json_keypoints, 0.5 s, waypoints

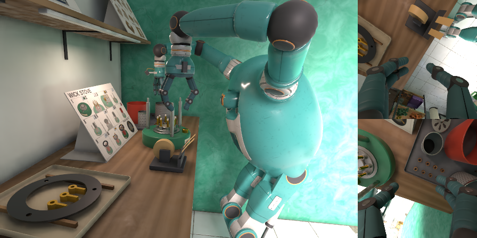R 467 -315 211, -1 -1 -100, 30 -95 0, 75, tips 0 -47 145, 12 45 147, -12 45 147. L 402 287 257, 1 0 -100, -96 -27 -1, 35, tips 0 27 145, 12 -25 146, -12 -25 147. Base. Camera 454 979 386, -8 -97 -24, -100 7 4
{"right": {"points": [468.5, -314.2, 330.7, 452.3, -269.5, 210.7, 481.2, -360.2, 210.8], "thumb": [0.0, -46.9, 145.4], "index": [11.5, 45.4, 147.0], "middle": [-11.5, 45.5, 146.8]}, "left": {"points": [400.7, 286.9, 377.3, 375.8, 280.0, 257.0, 428.6, 294.7, 257.7], "thumb": [0.0, 26.5, 145.3], "index": [11.5, -25.4, 146.5], "middle": [-11.5, -25.4, 146.7]}, "base": [0.0, 0.0, 0.000]}

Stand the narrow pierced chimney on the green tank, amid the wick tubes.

{"right": {"points": [561.5, -336.8, 245.7, 555.4, -290.3, 125.3, 566.0, -385.7, 126.2], "thumb": [0.0, -47.2, 145.4], "index": [11.5, 45.9, 147.0], "middle": [-11.5, 45.9, 146.8]}, "left": {"points": [400.8, 286.9, 377.4, 375.7, 280.0, 257.0, 428.8, 294.7, 257.7], "thumb": [0.0, 26.3, 145.1], "index": [11.5, -24.9, 146.3], "middle": [-11.5, -25.5, 146.6]}, "base": [0.0, -0.1, 0.000]}
